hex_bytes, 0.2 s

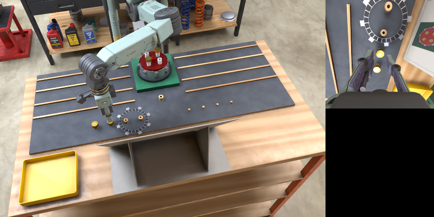R -232 844 631, 0 100 1, 36 1 -93, 31. Base. Camera 926, -2 79 61, 100 3 0

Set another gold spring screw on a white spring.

7FC8088027FF8017EDBE5800800800
